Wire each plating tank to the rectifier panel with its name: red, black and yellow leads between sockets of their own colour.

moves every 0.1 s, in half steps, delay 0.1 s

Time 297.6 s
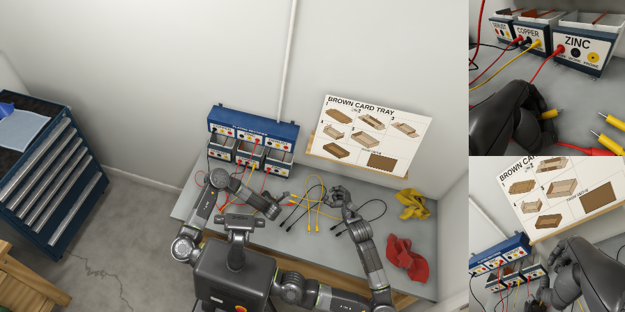C554 R586810424429542557563501578010t517529606i518564608m506543574r490540566l478539559e625836317 L541902468540587530561500420010t518471606i518436608m507457574r490460566l478461559e471825449

L499508499
hold
hold
Lm500500501
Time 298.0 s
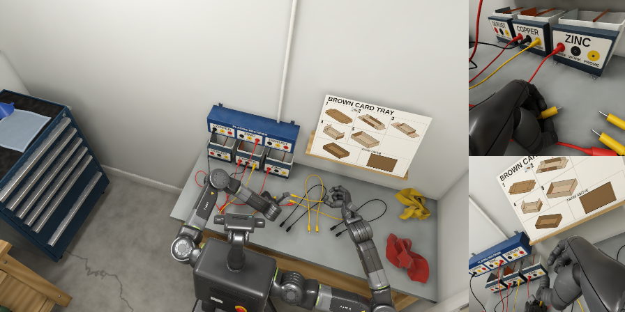C554 R586810424429542557563501578010t517529606i518564608m506543574r490540566l478539559e625836317 L541903468540586530560500420009t518471606i518436607m507457574r490460566l478461559e471827450

Lt500500501
hold
hold
hold
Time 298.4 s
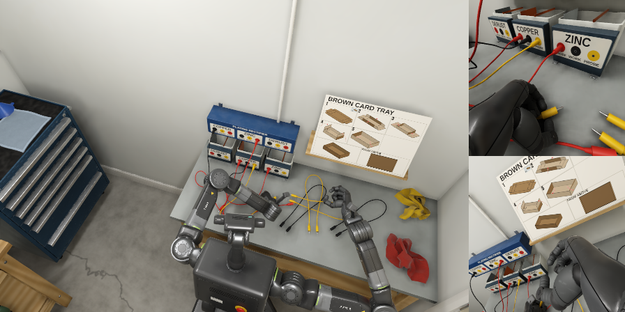C554 R586810424429542557563501578010t517529606i518564608m506543574r490540566l478539559e625836317 L541903468540587530560500420009t518471606i518436607m507457574r490460566l478461559e471827450

Lt499495500i500504500
hold
Li501505500
Lt499497500i500505500
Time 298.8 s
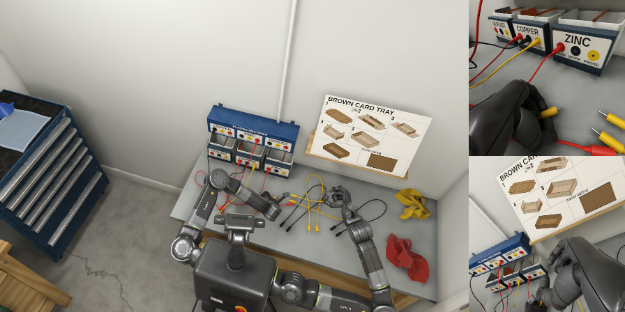C554 R586810424429542557563501578010t517529606i518564608m506543574r490540566l478539559e625836317 L541903468540587530560500420005t518468606i518439607m507457574r490460566l478461559e471827450

hold
Lt499497500
Lt500499499i501502499m500500499
Lt500494497i501507497m500500497r500499498l501499498
